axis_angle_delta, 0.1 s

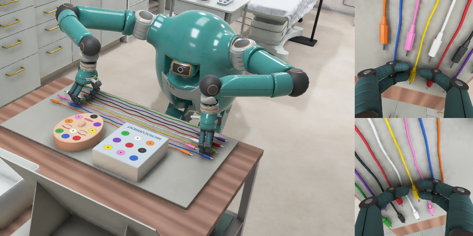R 497 -237 19, 5 -12 -99, 96 -25 8, 17, tips 0 -18 130, 12 17 130, -12 17 130. L 498 294 17, 6 12 -99, -98 -19 -8, 17, tips 0 18 130, 12 -17 131, -12 -17 131. Base. Camera 1681 721 912, -77 -36 -53, -47 88 9

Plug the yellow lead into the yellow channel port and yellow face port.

right position: 0.0 0.0 -0.8; thumb: 0.0 0.1 0.0; index: 0.0 0.0 0.0; middle: 0.0 0.0 0.0
left position: 0.0 0.0 -0.8; rotation: -0.95 -0.16 -0.26 0.1; gripper: 1.7; thumb: 0.0 0.0 0.0; index: 0.0 0.0 0.0; middle: 0.0 0.0 0.0
base: 0.0 0.0 0.0
